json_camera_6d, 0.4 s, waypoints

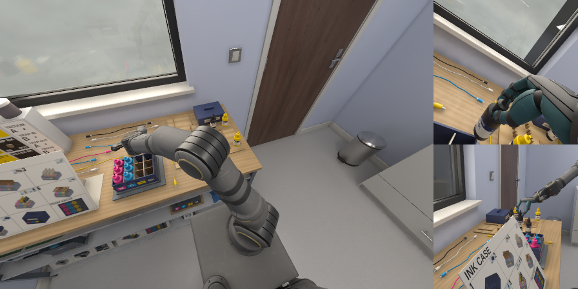R -348 -26 682, -29 39 88, -9 -92 38, 16, tips 13 24 104, 20 53 106, 6 53 105. Base. Camera 711, 0 -63 -78
{"arm": {"position": [-0.348, -0.026, 0.682], "rotation": [-0.955, -0.033, -0.296, -0.086, -0.920, 0.381], "gripper": 0.016, "thumb": [0.013, 0.024, 0.104], "index": [0.020, 0.053, 0.106], "middle": [0.006, 0.053, 0.105]}, "base": [0.000, 0.000, 0.000]}

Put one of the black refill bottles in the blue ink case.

{"arm": {"position": [-0.360, 0.000, 0.672], "rotation": [-0.956, -0.038, -0.292, -0.081, -0.921, 0.382], "gripper": 0.001, "thumb": [0.014, 0.038, 0.100], "index": [0.019, 0.045, 0.103], "middle": [0.005, 0.047, 0.102]}, "base": [0.000, 0.000, 0.000]}
